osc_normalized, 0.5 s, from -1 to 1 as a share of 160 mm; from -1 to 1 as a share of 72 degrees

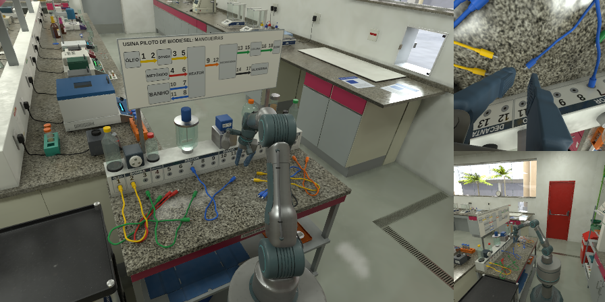R 624 -90 120, 15 13 -98, 36 91 17, 27. Base. Camera -452 389 962, 78 -30 -55, -33 -94 4

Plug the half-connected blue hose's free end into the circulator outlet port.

[0.025, 0.106, -0.188, -0.002, -0.003, -0.186, 0.41, 0.000, 0.000, 0.000]
